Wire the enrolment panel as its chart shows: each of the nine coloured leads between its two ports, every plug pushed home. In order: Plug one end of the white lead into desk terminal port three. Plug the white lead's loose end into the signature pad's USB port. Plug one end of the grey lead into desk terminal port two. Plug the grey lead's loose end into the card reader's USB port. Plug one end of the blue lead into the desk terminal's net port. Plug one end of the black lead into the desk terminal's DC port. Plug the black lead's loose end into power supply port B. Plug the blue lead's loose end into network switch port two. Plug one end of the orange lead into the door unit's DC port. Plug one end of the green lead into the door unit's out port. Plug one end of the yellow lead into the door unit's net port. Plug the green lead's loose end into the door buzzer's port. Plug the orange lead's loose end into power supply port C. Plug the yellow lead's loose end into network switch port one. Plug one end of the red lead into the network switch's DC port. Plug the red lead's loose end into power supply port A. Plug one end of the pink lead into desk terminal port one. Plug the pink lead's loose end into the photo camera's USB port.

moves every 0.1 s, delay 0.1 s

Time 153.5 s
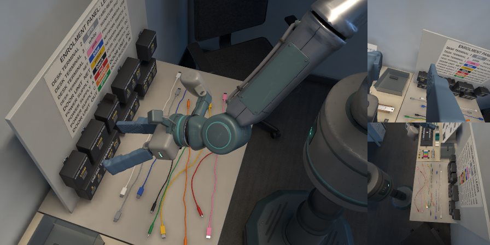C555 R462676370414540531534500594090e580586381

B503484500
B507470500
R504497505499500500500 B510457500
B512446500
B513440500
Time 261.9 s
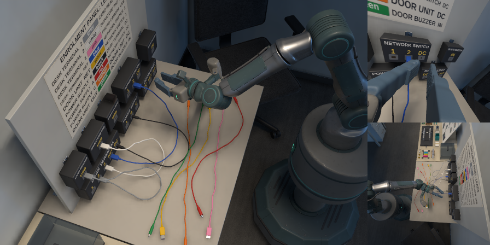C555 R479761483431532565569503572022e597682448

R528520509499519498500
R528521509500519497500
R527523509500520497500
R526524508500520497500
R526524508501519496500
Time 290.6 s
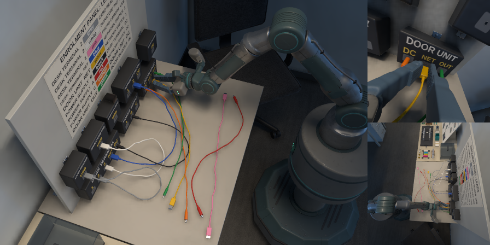C555 R468799513414536537535488593015e577699473

R494498502
R494498502
R493498503
R492498503
R491498503
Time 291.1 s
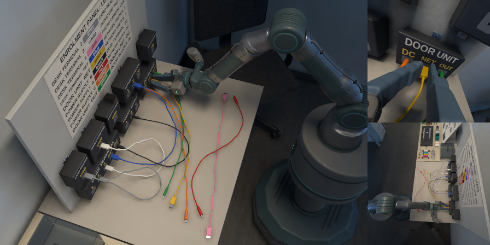C555 R466799514414536537535488593015e577700474

R494498502
R494498502
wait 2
R497498501
R499499501500500502510
R500499500500500501507
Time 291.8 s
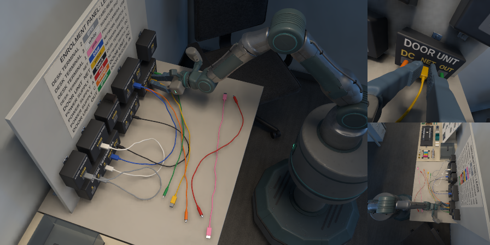C555 R465799514415536537535488593015e576700474

hold
hold
R502495499
R506485498
R511471496501500501500
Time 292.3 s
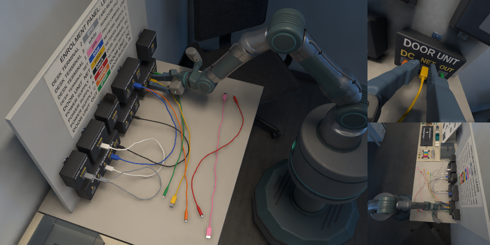C555 R465799514414536537535489593022e576700474

R515457494502500502500
R516449493503500502500
R515445490504499500500
R515448484504498498500
R515458470505495494500
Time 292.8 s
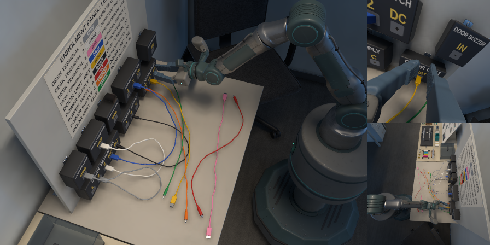C555 R471778511414533538535485593022e590688469

R514471458505492489500
R511485451505489486500
R509495450504488486500
R508501450502486486500
R508501450501485487500
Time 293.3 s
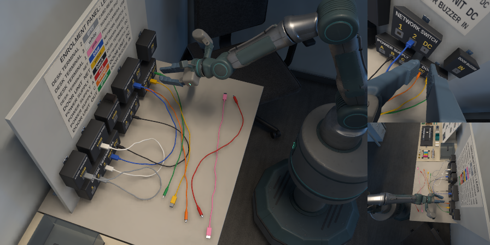C555 R477766490416546529517473595022e605678460

R509501451501484488500
R509501451500483489500
R508502453499482490500
R508502454498482492514
R508503455498482493500
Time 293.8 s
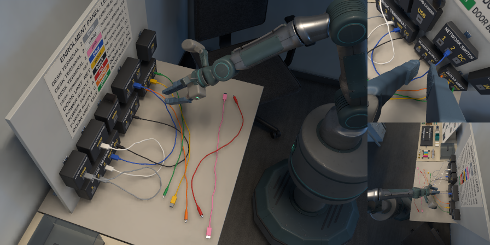C555 R481767465422562506484471594022e610675456

R508503455497481495500
R507504457496481496500
R507504458496482496500
R508505459495482497500
R508505459495481498500
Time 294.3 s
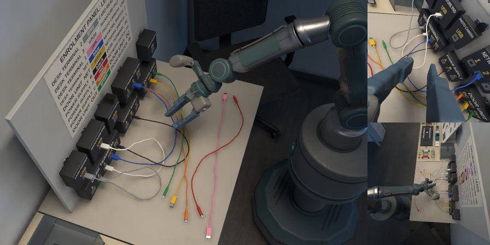C555 R484770442431569479453478585036e609676454

R508506460494481500500
R508507461494482500500
R508507461493482501500
R508507461492482502500
R508507461491483503500
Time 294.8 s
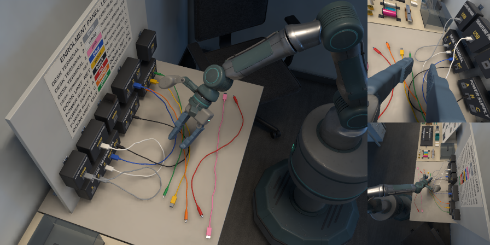C555 R487774421443567452427486567036e603678453

R509508461491484504500
R508508461490484505500
R506509462490485506500
R502514463489486507500
R497520466488487508500
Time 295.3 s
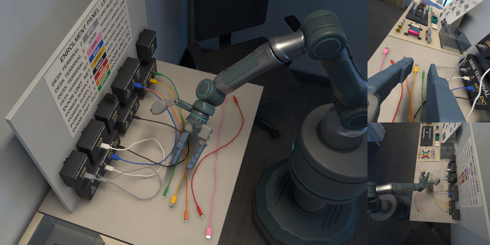C555 R490778400456553428412489546036e593684451

R487530478489490507500
R478537490491495505500
R474539501494498503500
R475535507496500502500
R479527509
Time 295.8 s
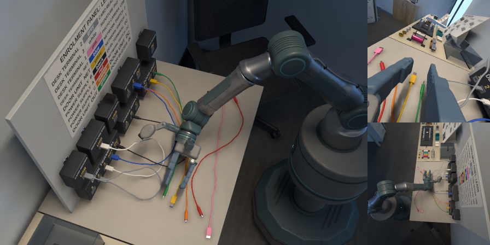C555 R482793390463537415407485534036e572702449

R485519507498502501500
R493510504
hold
hold
R501498500
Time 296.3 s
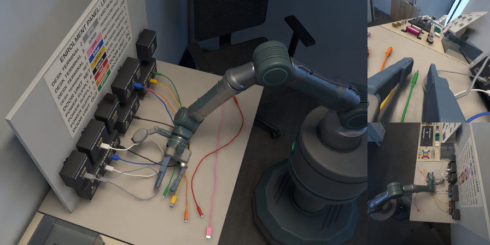C555 R475802393461534414408485536036e565711451

hold
R502499500500500500479
R507504500500501500500
R511509499
R510511498500501501500
R506510499
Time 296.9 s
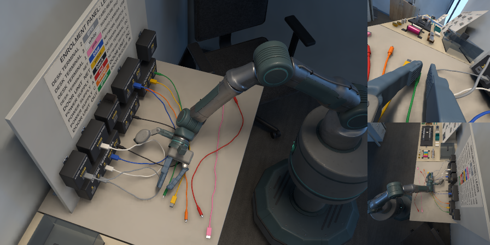C555 R477804393460534415408485537015e565711450

R503508500
R502507500
R502506500
R501504500
R501503500
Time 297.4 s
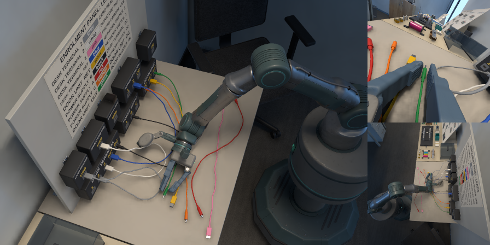C555 R478809392459533415409484537014e563713450

hold
hold
R501503500501500500486
hold
hold
hold
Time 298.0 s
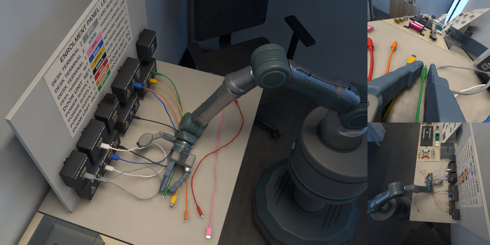C555 R478809392460533415408485537012e563713450

hold
hold
R502495501
R506482499501501499500
R515465496502500499500
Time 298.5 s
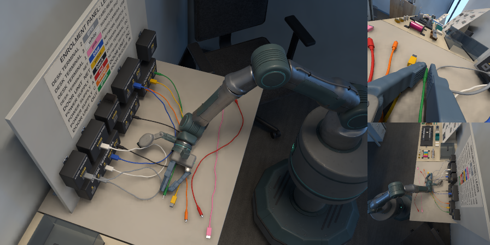C555 R479809392460534415409485537008e563713450

R524453493504499499500
R531452494505499498500
R535456498507500495500
R536469507509502491500
R533486516511505488500
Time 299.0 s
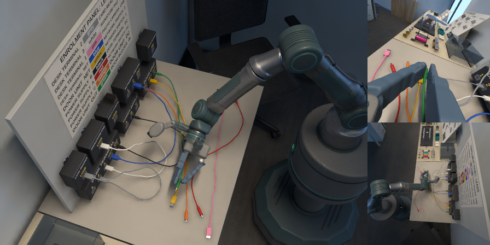C555 R492788390461543418408487537008e580694448

R528502524512508487500
R524509529512510487500
R522511535512512488500
R520510541512514489500
R516507546511515491500
